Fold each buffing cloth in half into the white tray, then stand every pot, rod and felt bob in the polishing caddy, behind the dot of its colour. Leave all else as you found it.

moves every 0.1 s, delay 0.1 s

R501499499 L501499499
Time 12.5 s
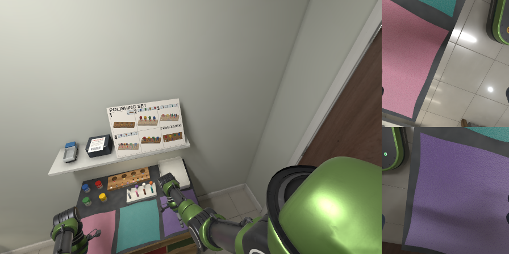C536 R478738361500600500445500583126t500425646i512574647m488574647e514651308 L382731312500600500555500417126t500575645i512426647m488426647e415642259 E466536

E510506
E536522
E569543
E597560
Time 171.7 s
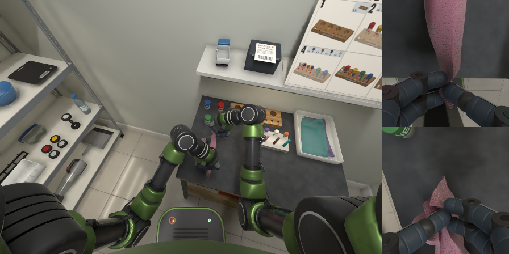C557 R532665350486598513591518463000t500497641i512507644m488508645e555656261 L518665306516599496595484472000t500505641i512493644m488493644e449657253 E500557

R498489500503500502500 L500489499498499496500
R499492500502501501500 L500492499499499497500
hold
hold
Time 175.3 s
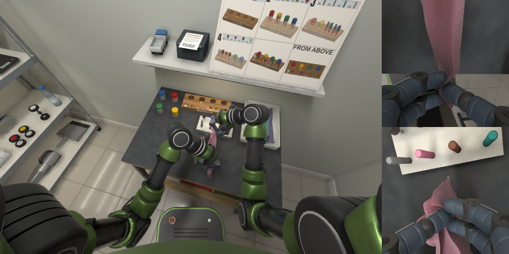C557 R531662350484597516591521464000t500497641i512507644m488508645e555656261 L518661306520598494594479474000t500505641i512493644m488493644e449657253 E500557

B482436501
B483439500
B484443500
B485448500
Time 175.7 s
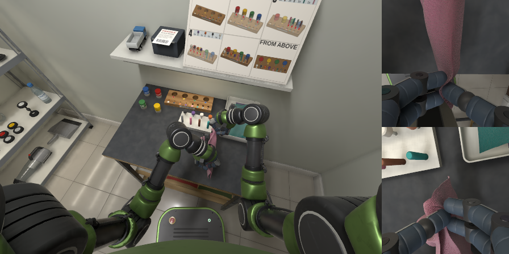C557 R531662350484597516591521464000t500497641i512507644m488508645e554656261 L518662306520598494594479474000t500505641i512493644m488493644e449657253 E500557

B486454500
B488461500
B491468501
B493475501
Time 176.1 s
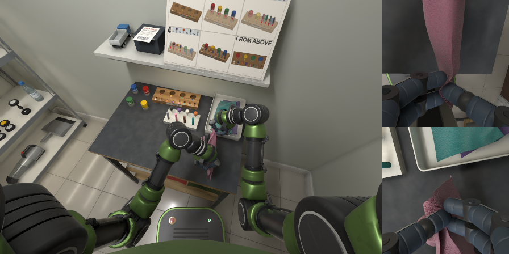C557 R531662351484597516591521464000t500497641i512507644m488508645e554656262 L517661307520598494594479474000t500505641i512493644m488493644e448657254 E500557

B495482500
B497490500
hold
hold
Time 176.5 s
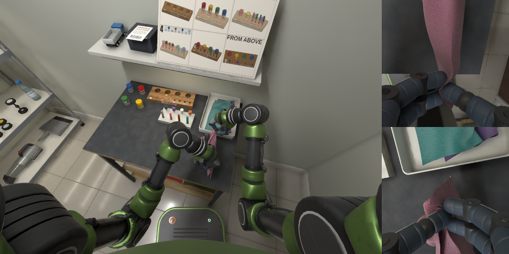C557 R531662350484597516591521464000t500497641i512507644m488508645e554656261 L517662306520598494594479474000t500505641i512493644m488493644e448657253 E500557

hold
hold
hold
R501499499
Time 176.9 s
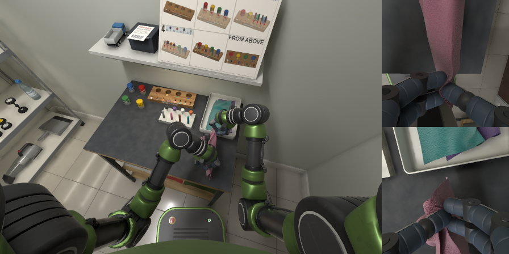C557 R531662350484597516591521464000t500497641i512507644m488508645e555656261 L518662306520598494594479474000t500505641i512493644m488493644e450657253 E500557

hold
hold
hold
hold
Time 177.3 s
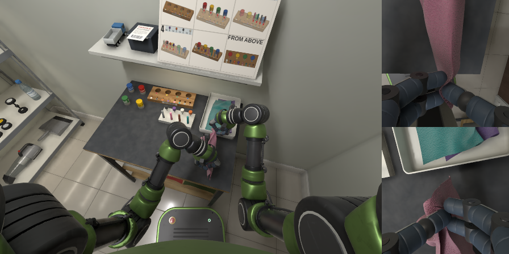C557 R531662350484597516591521464000t500497641i512507644m488508645e555656261 L518661306520598494594479474000t500505641i512493644m488493644e450657253 E500557

hold
hold
hold
hold
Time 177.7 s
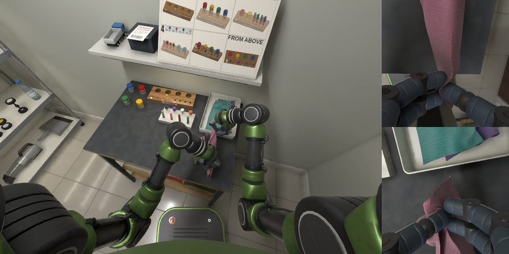C557 R531662350484597516591521464000t500497641i512507644m488508645e555656261 L518661306520598494594479474000t500505641i512493644m488493644e449657253 E500557

hold
hold
hold
hold
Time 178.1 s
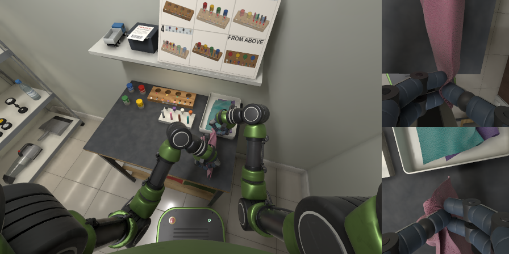C557 R531662350484597516591521464000t500497641i512507644m488508645e555656261 L518661306520598494594479474000t500505641i512493644m488493644e450657253 E500557

R499499499501500501500 L499499499500500499500
R499498500501501502500 L498498500
R498496500502501505500 L497496500499500497500
R498494501503502508500 L497494501498501495500
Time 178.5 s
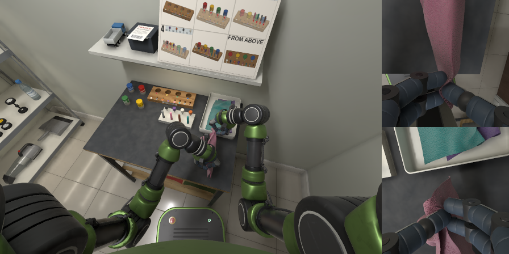C557 R531661350482597517590523463000t500497641i512507644m488508645e555656261 L518661306522597494594477474000t500505641i512493644m488493644e449657253 E500557

R497492502505502510500 L496492502498501492500
R497491503506503512500 L495491504498501491500
R497491505507503513500 L494491506498500490500
R497492506507504514500 L494492507497500490500
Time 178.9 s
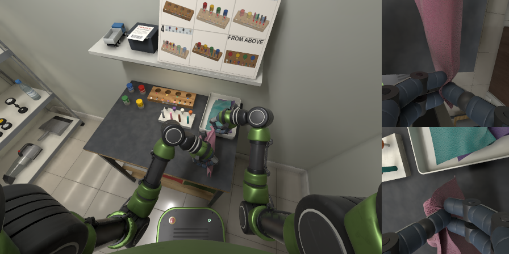C557 R530658352470592524585537463000t500497641i512507645m488508645e556656257 L516658308531595491591468474000t500505641i512493644m488493644e448657253 E500557

R496494507507504513500 L494494509497500490500
R497496509507504513500 L494495511497500490500
R497497512507503512500 L494496514497500489500
R498498516508504512500 L495497518497500489500
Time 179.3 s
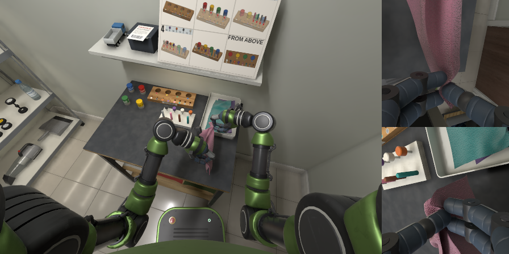C557 R528656355457584532576553463000t500497641i512507645m488508645e556657254 L515656312543590488586456475000t500505641i512493644m488493644e448657254 E500557

R499498521508504512500 L495498522498500488500
R500498524509504512500 L496498525498500489500t500484492
R501498527509504512500 L496499527498500489500
R502499528508504511500 L497498529497500489500
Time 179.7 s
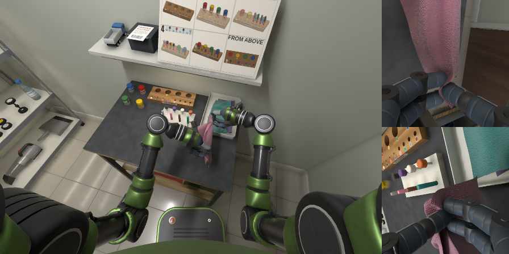C557 R528656362448575541568565465000t500497641i512507645m488508645e556657254 L514656319553583485580445477000t500505641i512493644m488493644e448656256 E500557

R502499529508504510500 L498499530498500490500
R503500529507504508500 L498499531498499491500m500515493
R503499529506503506500 L499500530499499493500
R504499528505503504500 L500499529499499494500i500515493
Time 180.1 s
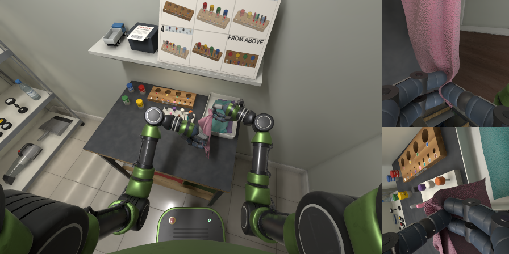C557 R529655374442564550558576469000t500497641i512507645m488508645e557656258 L513655331563575483573434479000t500505641i512493644m488492645e448655265 E500557

R504499527504503503500 L501500528499500495500t500484491
R505500526503503502500 L502500527499500495500
R505500526503503501500 L502500527500500496500
R505499526 L502499526500499496500
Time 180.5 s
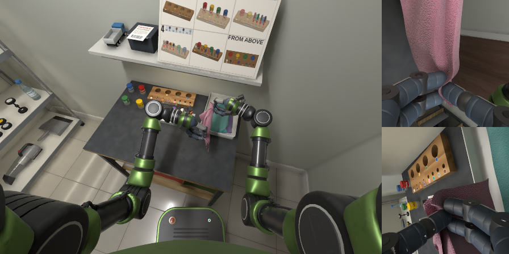C557 R530655383442561554554579471000t500497641i512507645m488508645e558655265 L514655341568571482568430480000t500505641i512493645m488492645e449653273 E500557

R505499526502502500500 L502500526500499497500
R506499526502502500500 L502500527500499497500
R506499526502502500500 L503500527500500497500
R506499526502503500500 L503500527500500497500
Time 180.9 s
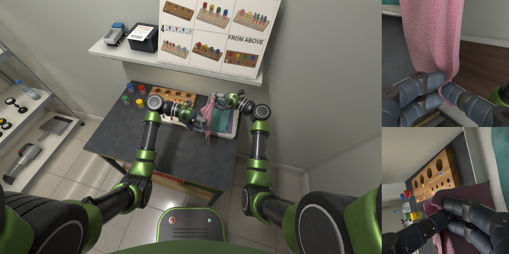C557 R532655392443559557554579471000t500497641i512507645m488508645e559653272 L515655351571568482566427481000t500505641i512493645m488492645e450650281 E500557

R506499526 L503499527
R506499527502502500500 L503499527500499498500
R506499527502502500500 L504499527500499498500
R506499527502502500500 L504500527500499498500
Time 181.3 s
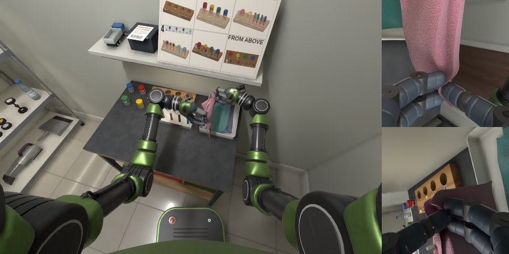C557 R535655402444558559553580472000t500497641i512507645m488508645e561650279 L516655360573566482563425482000t500505641i512493645m488492645e451646289 E500557

R507499527 L505500527
R507499527501502500500 L505500527501500499500
R507499527 L506499527501499499500
R507499526501501500500 L506499526
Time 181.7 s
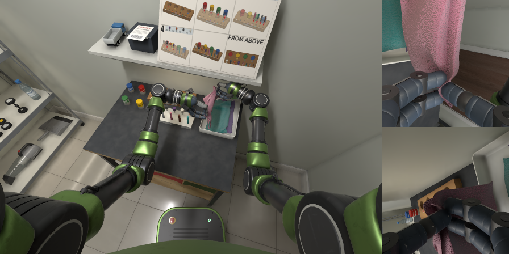C557 R537656411445557561552580471000t500497641i512507645m488508645e562647287 L518655370575564483562424482000t500505641i512493645m488492645e452641297 E500557

R506499523 L506499523
R505499519 L505500519
R504499513501501500500 L504500513
R503498508 L503500508
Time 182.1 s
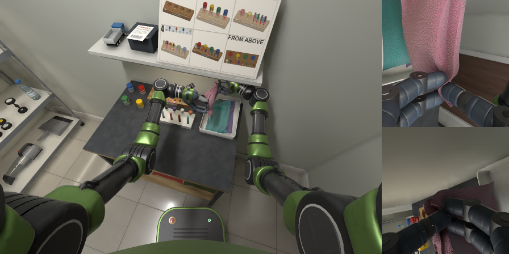C557 R539656418445557561552581472000t500497641i512507645m488508645e563643293 L519655377575564483562423482000t500505641i512493645m488492645e453636303 E500557

R501498504 L501499503
hold
L500499499
hold
